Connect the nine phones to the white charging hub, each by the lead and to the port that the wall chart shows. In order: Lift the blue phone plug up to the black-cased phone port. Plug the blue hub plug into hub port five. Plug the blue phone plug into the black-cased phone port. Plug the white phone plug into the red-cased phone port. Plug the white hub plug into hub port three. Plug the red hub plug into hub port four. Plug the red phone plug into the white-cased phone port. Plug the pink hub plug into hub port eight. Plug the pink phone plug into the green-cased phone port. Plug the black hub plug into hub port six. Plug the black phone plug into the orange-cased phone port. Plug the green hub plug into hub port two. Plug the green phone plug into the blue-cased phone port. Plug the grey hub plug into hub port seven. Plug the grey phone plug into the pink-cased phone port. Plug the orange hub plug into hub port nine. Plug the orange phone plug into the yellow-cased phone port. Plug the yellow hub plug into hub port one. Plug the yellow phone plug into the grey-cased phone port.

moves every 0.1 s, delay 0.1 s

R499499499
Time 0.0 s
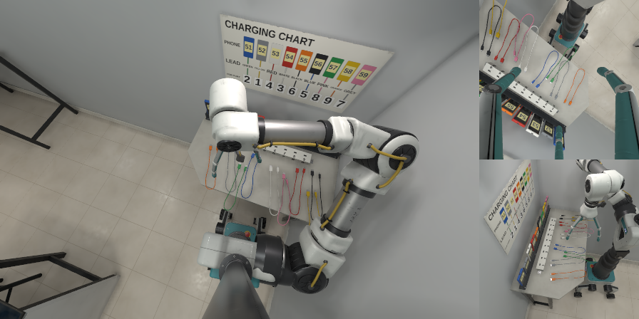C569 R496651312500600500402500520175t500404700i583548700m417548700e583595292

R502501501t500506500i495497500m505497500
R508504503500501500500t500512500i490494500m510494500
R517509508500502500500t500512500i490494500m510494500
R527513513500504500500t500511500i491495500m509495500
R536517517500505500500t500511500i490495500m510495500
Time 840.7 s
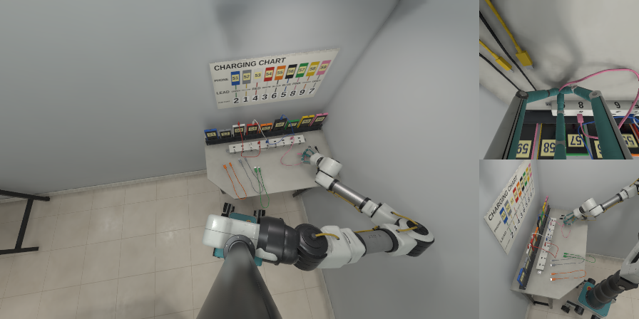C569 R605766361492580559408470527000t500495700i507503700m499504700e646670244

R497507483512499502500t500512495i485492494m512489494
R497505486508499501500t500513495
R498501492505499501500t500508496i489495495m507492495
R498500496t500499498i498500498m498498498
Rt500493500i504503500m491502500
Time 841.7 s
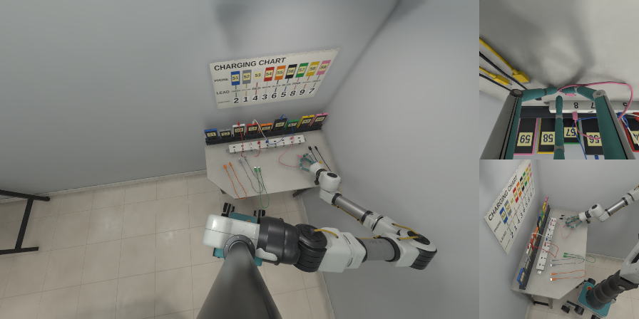C569 R604768356489570570409465521013t500488699i511508699m488507699e646671235

Rt500497501i500499500m501499500
Rt500504499i493495498m507496498
Rt500509497i487491495m513493495
Rt500511496i486491494m514492494
Rt500503500i496498499m503498500
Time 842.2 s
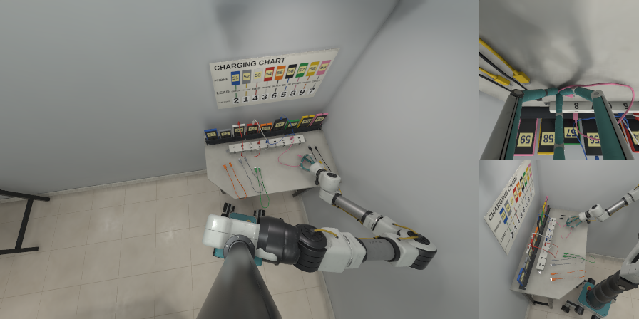C569 R604768356489571570409465521000t500492697i505503697m496502697e646671235

Rt500500501i500500501m499501501
hold
Rt500502500i498498499
Rt500501500i499498500
Ri499499500m500500501
Ri500499500m499500501
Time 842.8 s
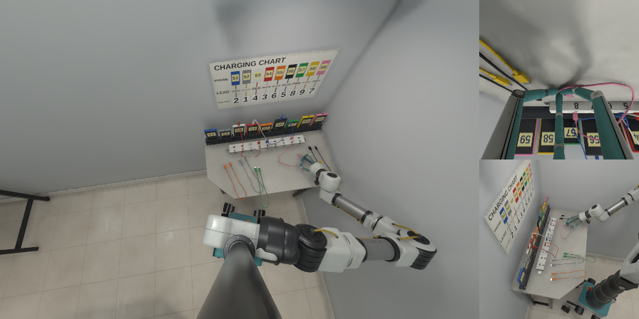C569 R604768356489571570409465521002t500491699i506504699m495503698e646671235

R499497500
Rt500499500i501500500m499501500
R499497499t500496500i504502500m495503500
Rt500493501i507503501m493505501
R499498499i506503501m493504501
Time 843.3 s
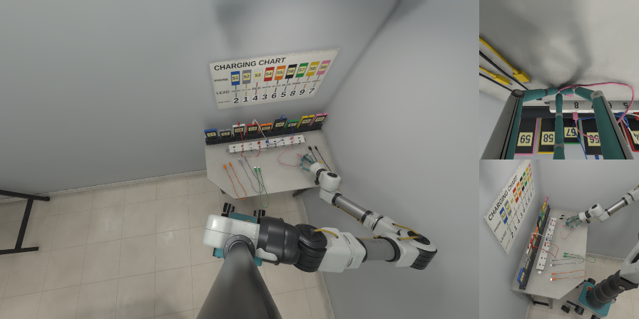C569 R604768356489571570409465521006t500490699i508505699m493504699e646671235

hold
Rt500497500
R499496501498499499500t500497500
R500492501494497498500t500497500
R500486502490494497500t500497501i501500500
